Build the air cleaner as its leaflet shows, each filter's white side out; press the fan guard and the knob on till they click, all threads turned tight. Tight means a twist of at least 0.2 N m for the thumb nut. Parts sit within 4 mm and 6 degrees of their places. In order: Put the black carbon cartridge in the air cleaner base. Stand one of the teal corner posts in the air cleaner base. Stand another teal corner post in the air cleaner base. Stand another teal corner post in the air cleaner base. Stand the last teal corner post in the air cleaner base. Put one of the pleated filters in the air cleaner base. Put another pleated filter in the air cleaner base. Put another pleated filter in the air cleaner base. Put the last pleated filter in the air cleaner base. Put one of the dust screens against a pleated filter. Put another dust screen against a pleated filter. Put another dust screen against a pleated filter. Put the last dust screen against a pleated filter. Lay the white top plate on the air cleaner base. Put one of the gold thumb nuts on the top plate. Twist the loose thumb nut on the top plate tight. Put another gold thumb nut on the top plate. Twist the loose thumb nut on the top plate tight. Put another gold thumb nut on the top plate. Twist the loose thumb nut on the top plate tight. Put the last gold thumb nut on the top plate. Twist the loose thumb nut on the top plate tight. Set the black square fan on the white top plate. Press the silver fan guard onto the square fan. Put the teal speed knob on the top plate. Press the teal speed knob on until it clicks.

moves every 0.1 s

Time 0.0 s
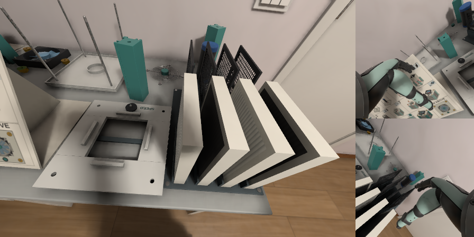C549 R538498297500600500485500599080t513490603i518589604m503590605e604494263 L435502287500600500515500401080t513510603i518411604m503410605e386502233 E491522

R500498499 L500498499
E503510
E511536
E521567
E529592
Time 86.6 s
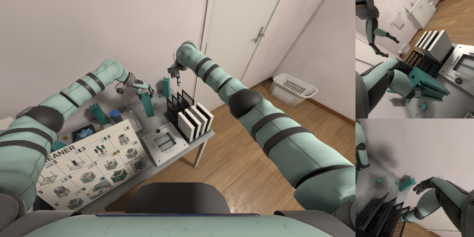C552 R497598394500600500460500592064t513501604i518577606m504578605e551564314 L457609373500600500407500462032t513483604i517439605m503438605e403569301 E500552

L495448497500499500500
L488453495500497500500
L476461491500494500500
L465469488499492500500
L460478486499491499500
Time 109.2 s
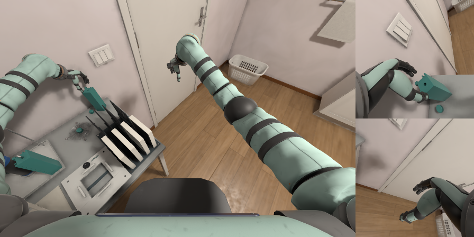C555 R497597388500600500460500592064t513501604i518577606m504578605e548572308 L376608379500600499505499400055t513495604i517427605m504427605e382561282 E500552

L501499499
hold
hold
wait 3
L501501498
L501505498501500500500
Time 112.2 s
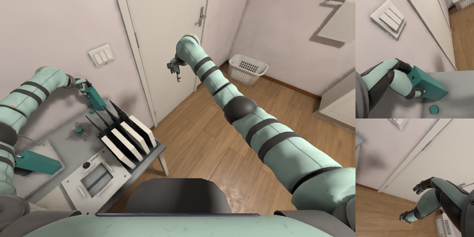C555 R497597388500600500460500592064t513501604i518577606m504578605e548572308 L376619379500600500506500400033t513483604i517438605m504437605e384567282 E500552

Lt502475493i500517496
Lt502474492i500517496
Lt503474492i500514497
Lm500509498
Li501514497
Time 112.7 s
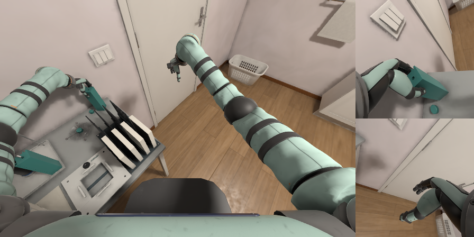C555 R497597388500600500460500592064t513501604i518577606m504578605e548572308 L376619379500600500506500400032t514483604i516438605m504438605e384567282 E500552

hold
Lt502474492m500510497
Lt501474492i500512497
hold
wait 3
L501490499
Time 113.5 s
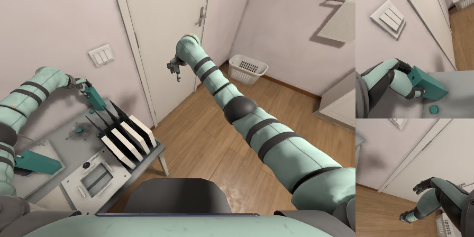C555 R497597388500600500460500592064t513501604i518577606m504578605e548572308 L376619379500600500506500400033t513483604i516438605m504438605e384567282 E500552

L503480499500501500500
L511470502500504500500
L521463506500508500500
L533465511500513500500
L542470513500517500500
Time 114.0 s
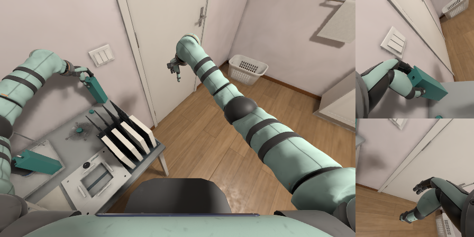C555 R497597388500600500460500592064t513501604i518577606m504578605e548572308 L387603383500600500490500400032t513483604i516438605m504438605e385561285 E500552

L544473510500518500500
L542474505500519500500
L540474499500519499500
L539473494500519499500
L536473488500518500500e503490505
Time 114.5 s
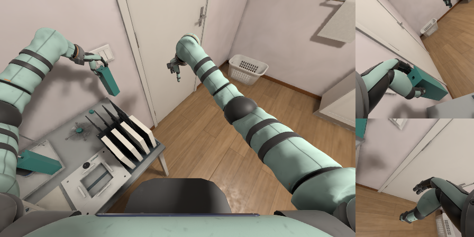C555 R497597387500600500460500592064t513501604i518577606m504578605e548572308 L409590384500600500456500410032t513483604i516438605m504438605e390558291 E500552

L534473483500519500500
L532473477500519499500
L530474472500518499500
L527474466499518500500
L525476462499518500500
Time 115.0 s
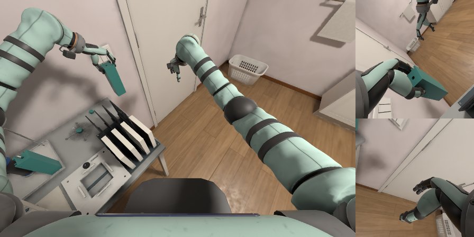C555 R497597388500600500460500592064t513501604i518577606m504578605e548572308 L425577369499600501428500431032t513483604i516438605m504438605e386553289 E500552

L521483463499517499500
L517491467499514499500
L511501479499509500500
L505508490
L502506496499501499500
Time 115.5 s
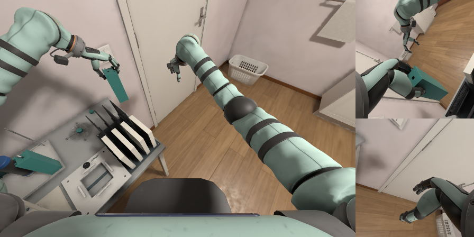C555 R497597388500600500460500592064t513501604i518577606m504578605e548572308 L431576358500600500416500445032t513483604i516438605m504438605e382553284 E500552

hold
hold
hold
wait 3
L500499499
hold
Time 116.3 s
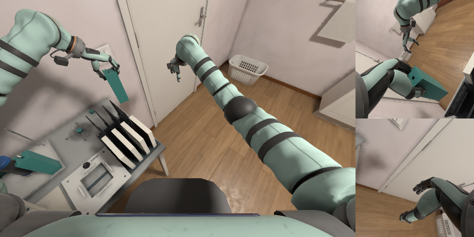C555 R497597388500600500460500592064t513501604i518577606m504578605e548572308 L431577358500600500416500445032t513483604i516438605m504438605e382553284 E500552

hold
hold
R501496498 L501495498
R501489498e495490498 L501488498e502490501
R502480498501500500500e493481496 L501480498e503481500
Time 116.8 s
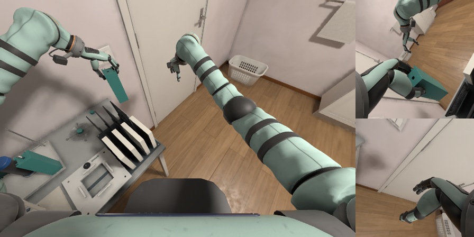C555 R497596388500600500460500592064t513501604i518577606m504578605e547572308 L431576358500600500416500445032t513483604i516438605m504438605e382553284 E500552

R501473497e492473495 L501474498e504475500
R501472497e492471496 L502472497e504475501
R502477498e493473497 L502476498e504479501
R502481499e494475497 L501481500e504481501
R501481499e494475497 L501481501e504481501
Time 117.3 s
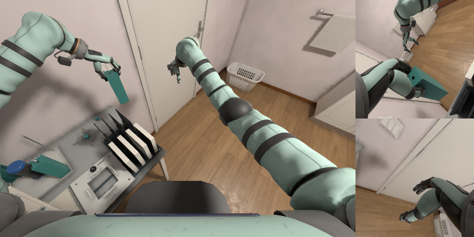C553 R497596392500600500460500592064t513501604i518577606m504578605e544571310 L431575362500600500416500445032t513483604i516438605m504438605e383552287 E500552

R501482499e494475496 L502481500e504481501
R501487498e494477496 L502486499e503484500
R501494498500500500500e495487497 L501493498
Re496496499
hold
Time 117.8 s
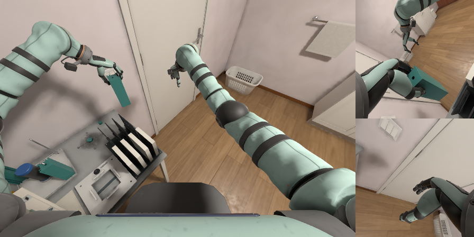C552 R497599394500600500460500592064t513501604i518577606m504578605e542571310 L431579364500600500416500445032t513483604i516438605m504438605e384554289 E500552

hold
R502497499
B499501500
B494506503
B486514509
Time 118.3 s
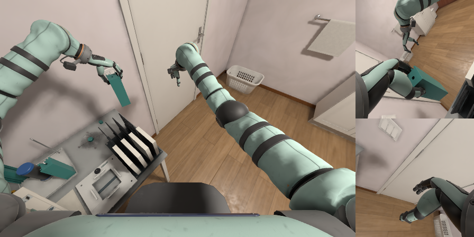C552 R496600393500600500460500592064t513501604i518577606m504578605e541571309 L431578364500600499416500445032t513483604i516438605m504438605e383553288 E500552

B476523515
B467531520
B461537523
B458541525
B457541526
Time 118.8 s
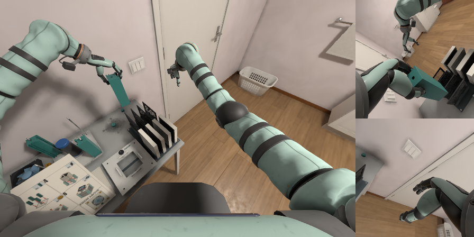C552 R497599393500600500460500592064t513501604i518577606m504578605e542572310 L431578363500600500416500445032t513483604i516438605m504438605e383553288 E500552

B459539525
B464534522
B471527518
B480519512
B490510506
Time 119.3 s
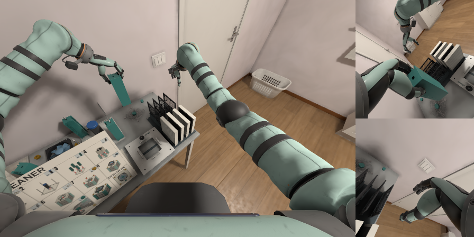C552 R498598395501600500460500592064t513501604i518577606m504578605e544571313 L432578365501600500416501445032t513483604i516438605m504438605e387554292 E500552

B495507504
B491512506
B483522511
B475533516
B469541520
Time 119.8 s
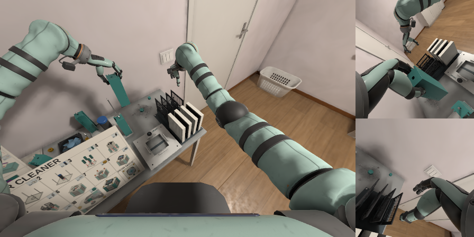C553 R495600392499600499460500592064t513501604i518577606m504578605e538571306 L430578363499600499416499445032t513483604i516438605m504438605e379553284 E500552

B465545522
B463547523
B464546522
B468541520
B473534517
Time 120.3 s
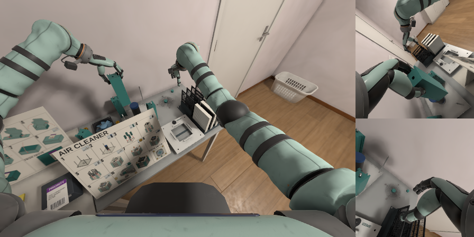C552 R498599394501600500460500592064t513501604i518577606m504578605e544571311 L432578365501600500416501445032t513483604i516438605m504438605e386554290 E500552

B480526514
B489515508
hold
hold
hold
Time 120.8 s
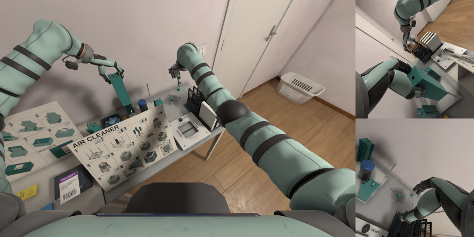C552 R498599394500600500460500592064t513501604i518577606m504578605e542571310 L432578365500600500416500445032t513483604i516438605m504438605e385554290 E500552

hold
hold
hold
hold
hold
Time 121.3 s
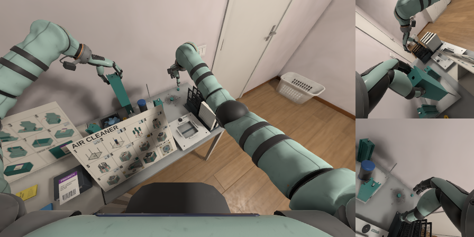C552 R497599394501600500460500592064t513501604i518577606m504578605e542571310 L431578364501600500416501445032t513483604i516438605m504438605e384554289 E500552

hold
hold
L504504500
L505510501
L506516502
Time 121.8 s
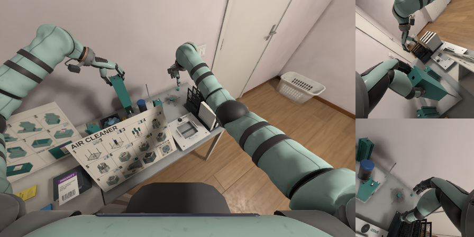C552 R497599394500600500460500592064t513501604i518577606m504578605e541571310 L432581365500600500416500445032t513483604i516438605m504438605e384555289 E500552

L507519502
L506515501
L503508500500501501500
L502502499
L501499499500500500500
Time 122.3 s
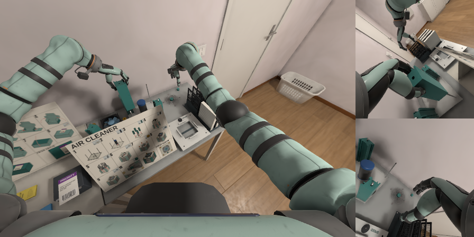C552 R497599394500600500460500592064t513501604i518577606m504578605e542571310 L434588366500600500416500446032t513483604i516438605m504438605e386559290 E500552

hold
L501498498
hold
hold
hold
L501500498
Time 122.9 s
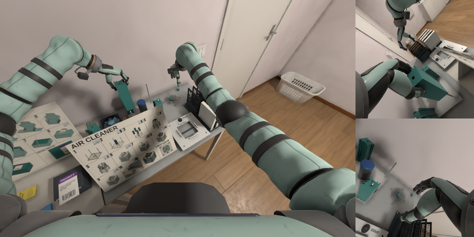C552 R497599394500600500460500592064t513501604i518577606m504578605e542571310 L434588366500600500416500446032t513483604i516438605m504438605e386559290 E500552

L501502497
L500504497
L500506496
L501507496
L501507497
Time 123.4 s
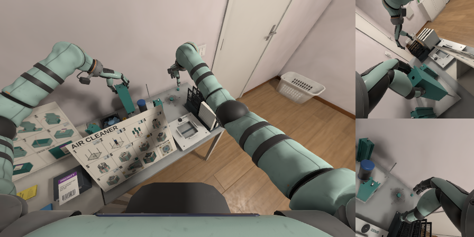C552 R497599394500600500460500592064t513501604i518577606m504578605e542571310 L434592365500600500416500446032t513483604i516438605m504438605e385561289 E500552

L501505498
L501503498
L501502498
L501501499
hold
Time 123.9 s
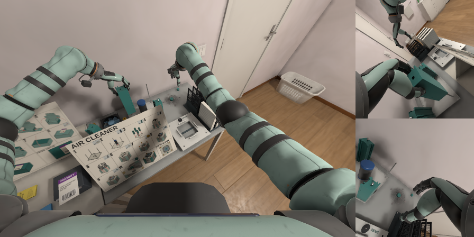C552 R497599394500600500460500592064t513501604i518577606m504578605e542571310 L433595365500600500416500446032t513483604i516438605m504438605e385562288 E500552

hold
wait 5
L501500498
L501503499
L500506500499500499500
L500508500
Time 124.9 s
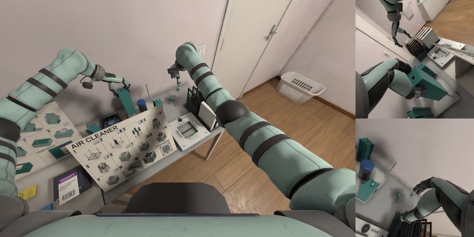C552 R497599394500600500460500592064t513501604i518577606m504578605e542571310 L433598365501600498416500446032t513483604i516438605m504438605e385564288 E500552

L500511499500500499500
L500515499500500499500
L500519499
L501522499
L501527499
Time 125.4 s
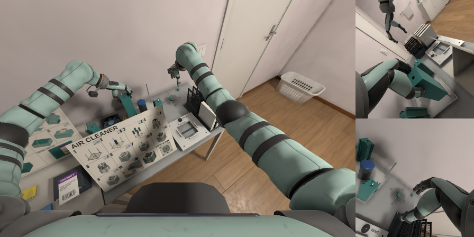C552 R497599394500600500460500592064t513501604i518577606m504578605e542571310 L433609365502600498416501446032t513483604i516438605m504438605e386569287 E500552

L502530499501500500500
L501531499
L501531499501500500500
L501531499
L501531499501500500500
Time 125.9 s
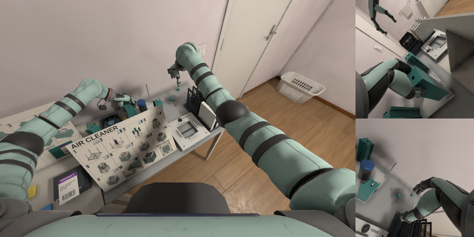C552 R497599394500600500460500592064t513501604i518577606m504578605e542571310 L433627366503600499416502446032t513483604i516438605m504438605e390579286 E500552

L502528499
L501524498
L501516498
L501509498
L501503498499500501500
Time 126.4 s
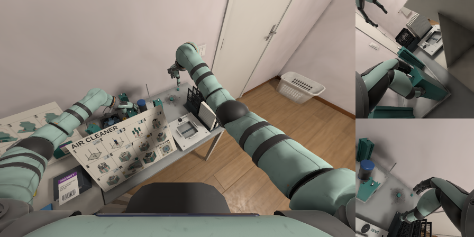C552 R497599394500600500460500592064t513501604i518577606m504578605e542571310 L433638365503600499416502446032t513483604i516438605m504438605e393585285 E500552

L501499497
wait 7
Lt502487497i500506499m500505499
Lt500499500i500501500m500501500
Lt500501500i500499500m500499500
Lt500501500i500499500m500499500
Lt500502500i500498500m500498500
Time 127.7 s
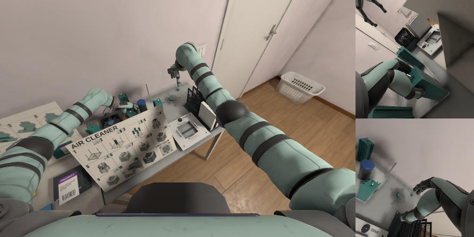C552 R497599394500600500460500592064t513501604i518577606m504578605e542571310 L433638365502600498416501446036t513485604i516436605m504436605e393584285 E500552

Lt500502500i500497500m500497500
Lt500509500i501490500m500491500
Lt500510500i502487500m499488500
Lt500507500i502487500m499488499
Li502494500m499495500
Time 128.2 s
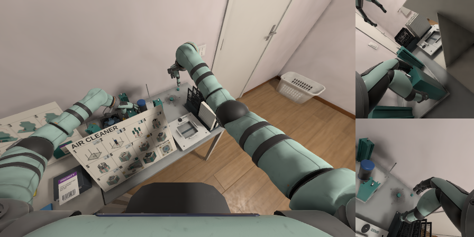C552 R497599394500600500460500592064t513501604i518577606m504578605e542571310 L433638365502600498416501446060t513495604i517421605m503423605e393584285 E500552

Li501502500m500502500
Li500505500
L501498499
Li500502500
Lm500501500
hold
L501494499
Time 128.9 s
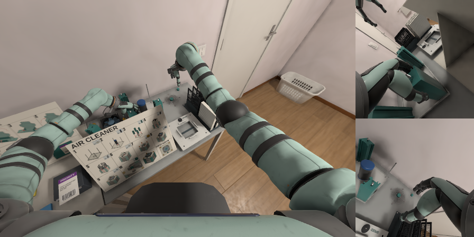C552 R497599394500600500460500592064t513501604i518577606m504578605e542571310 L433638365502600498416501446056t513495604i518426605m503426605e393584285 E500552

L501488499
R501498498 L500478498
L499466498499499500500
L495462496500497500500
L488467492500493500500
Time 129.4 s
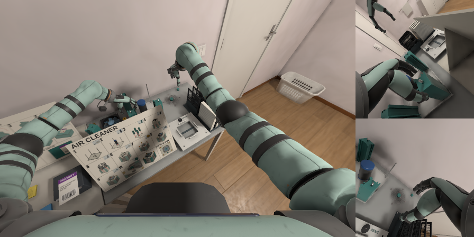C552 R497599394500600500460500592064t513501604i518577606m504578605e541571310 L431625364502600499417501444056t513495604i518426605m503426605e389578284 E500552

L479478488500489500500
L470489484500485500500
L465496482500483500500
L464499481500482500500
L464499481500482501500
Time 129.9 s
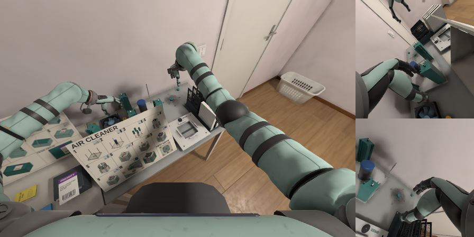C552 R497599394500600500460500592064t513501604i518577606m504578605e542571310 L417620357502600499433501425056t513495604i518426605m503426605e376572270 E500552

L464499482500481501500
L465499482500481501500
L464499481500482501500
L465500482500482500500
L466502482500483500500
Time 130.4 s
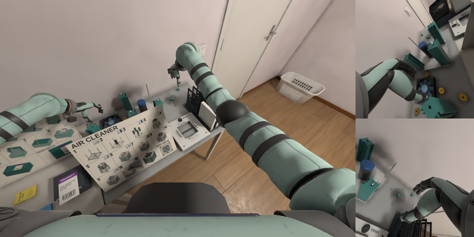C552 R497599394500600500460500592064t513501604i518577606m504578605e542571310 L396620348501600500464500407056t513495604i518426605m503426605e368563255 E500552

L471507485500485501500
L479515489499489501500
L488518493499493501500
L496516496
L500510498
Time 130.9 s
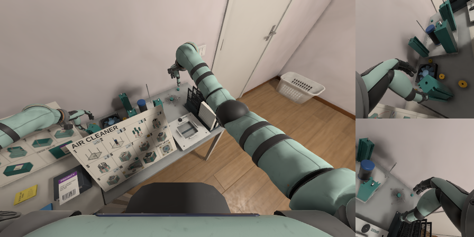C552 R497599394500600500460500592064t513501604i518577606m504578605e542571310 L384628342500600499485499401056t513495604i518426605m503426605e367562250 E500552

L501503499
hold
hold
hold
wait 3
L501501499
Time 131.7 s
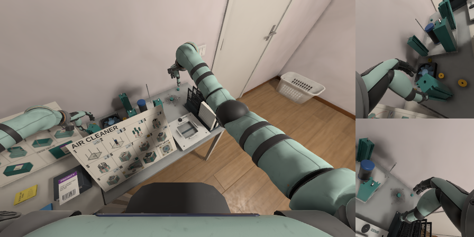C552 R497599394500600500460500592064t513501604i518577606m504578605e542571310 L384629342500600499485499401056t513495604i518426605m503426605e368563250 E500552

L502505499501500500500
L502510499
L502515498
L501517498
L501517499
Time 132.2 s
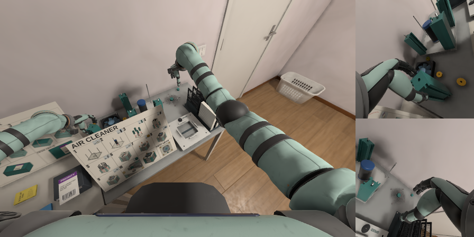C552 R497599394500600500460500592064t513501604i518577606m504578605e542571310 L384637342500600500485500401056t513495604i518426605m503426605e369568251 E500552

L501512499
L501506499
L501501499
hold
hold
Lt500494500i500506500m500505500
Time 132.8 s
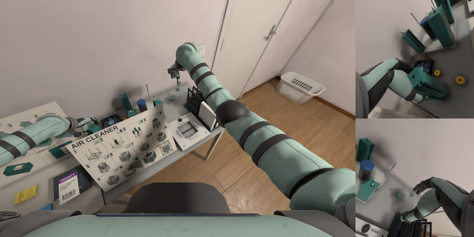C552 R497599394500600500460500592064t513501604i518577606m504578605e542571310 L384641342500600500485500401056t513495604i518426605m503426605e370571251 E500552

hold
Lt500495500i500506500m500505500
Lt500495500i500505500m500505500
Lt500496500i500505500m500505500
Lt500496500i500505500m500505500
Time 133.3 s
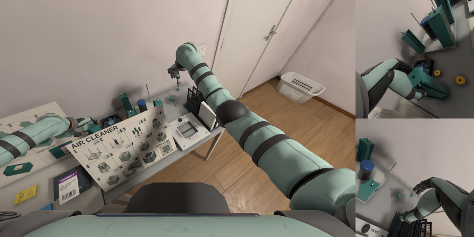C552 R497599394500600500460500592064t513501604i518577606m504578605e542571310 L384641342500600500485500401040t513487604i518435605m503434605e370571251 E500552

Lt500496500i500505500m500505500
Lt500496500i500505500m500505500
Lt500501500i499500500m500501500
Lt501489498i499506499m500503499
Lt502477495i499513497m500506498
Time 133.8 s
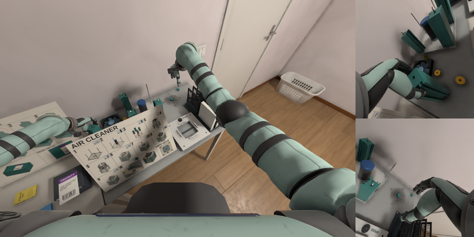C552 R497599394500600500460500592064t513501604i518577606m504578605e542571310 L384641342500600500485500401034t513485604i517438605m503438605e370571251 E500552

Lt503470491i500518495m500509497
Lt502472491i500518495
Lt502471491i500520494m500512497
hold
hold
hold
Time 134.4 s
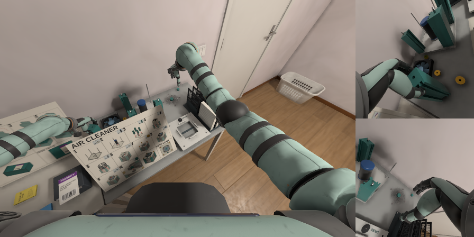C552 R497599394500600500460500592064t513501604i518577606m504578605e542571310 L384641342500600500485500401032t513484604i518439605m503439605e370571251 E500552

Lt504471490i499517495m501511496
hold
hold
Lt502471490
Lt500471490
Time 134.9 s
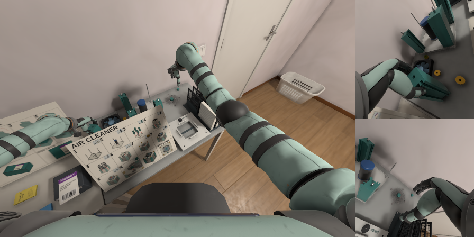C552 R497599394500600500460500592064t513501604i518577606m504578605e542571310 L384641342500600500485500401032t514484604i518439605m504439605e370571251 E500552

Lt499471490i500515496
hold
hold
hold
L501492499
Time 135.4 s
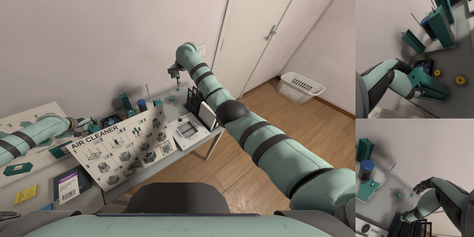C552 R497599394500600500460500592064t513501604i518577606m504578605e542571310 L384641342500600500485500401032t511483604i519439605m504438605e370571251 E500552

L501484499
L500472503500497500500
L499461509500494500500
L497455516500490500500
L495453522500486500500
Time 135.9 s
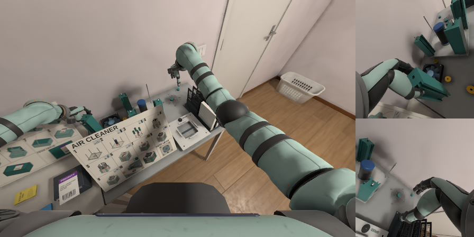C552 R497599394500600500460500592064t513501604i518577606m504578605e542571310 L383625346500600500494500400032t511483604i519439605m504438605e368563253 E500552

L495453526500483500500
L494453528500482500500
L493453528500482500500
L494453528500482501500
L494452528500482501500
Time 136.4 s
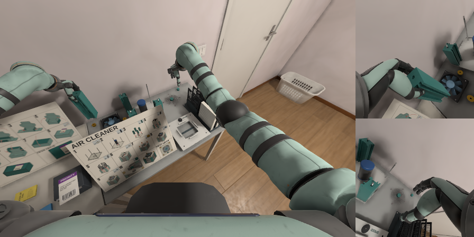C552 R497599394500600500460500592064t513501604i518577606m504578605e542571310 L379600362501600500527499404032t511483604i519439605m504438605e371557266 E500552

L494453527501482501500
L495457525501484501500
L496462522500486501500
L498472516500490501500
L499483509500494501500
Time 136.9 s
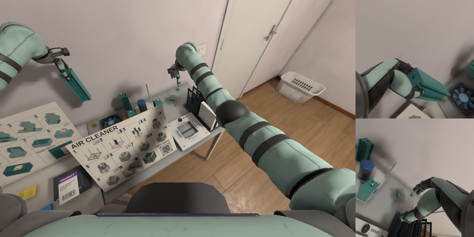C552 R497599394500600500460500592064t513501604i518577606m504578605e542571310 L375579376500600499554499416032t511483604i519439605m504438605e379551282 E500552

L500491503
L501496499501499500500
L501498498
hold
hold
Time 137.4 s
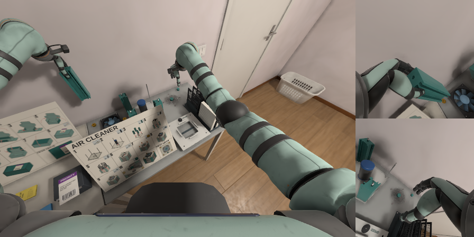C552 R497599394500600500460500592064t513501604i518577606m504578605e542571310 L375578376501600500555500417032t511483604i519439605m504438605e380551284 E500552

B503495500
B509487500
B515478500
B520470499
B525462499
